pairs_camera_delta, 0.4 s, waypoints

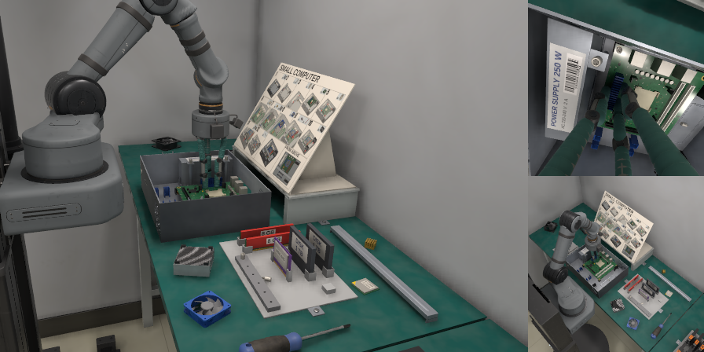R -151 16 1224, -5 93 35, 99 10 -12, 21. Base. Camera 491, 5 -93 -35

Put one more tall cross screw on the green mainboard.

position x=-4 y=-101 z=-33 rotation rx=+0.0 ry=-0.4 rz=-0.5 grip=-21 | base forward=+0 left=+0 turn_left=+0.0
